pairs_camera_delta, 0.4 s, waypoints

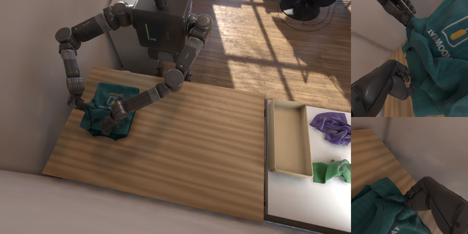R -543 -54 1061, 22 38 90, -97 15 18, 0, tips 15 40 125, 23 53 126, 2 49 126, -12 47 121, -28 49 109. L -365 67 1048, 4 56 83, 100 -2 -4, 21, tips 13 -28 124, 23 -65 128, 4 -62 126, -13 -64 122, -28 -66 110. Base. Camera 1070, -1 -40 -92

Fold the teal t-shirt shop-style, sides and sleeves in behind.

R: position x=+0 y=+0 z=+0 thumb thumb_x=+5 thumb_y=+37 thumb_z=-21 index index_x=-4 index_y=-25 index_z=-12 middle middle_x=+3 middle_y=-11 middle_z=-6 ring ring_x=+0 ring_y=+0 ring_z=+0 little little_x=+0 little_y=+1 little_z=+0 | L: position x=+10 y=-3 z=-3 rotation rx=+1.2 ry=+0.1 rz=-0.1 grip=+11 thumb thumb_x=+1 thumb_y=+5 thumb_z=+0 index index_x=-1 index_y=-6 index_z=-1 middle middle_x=+0 middle_y=-7 middle_z=+0 ring ring_x=+0 ring_y=-6 ring_z=+0 little little_x=+1 little_y=-6 little_z=+0 | base forward=+0 left=+0 turn_left=+0.0
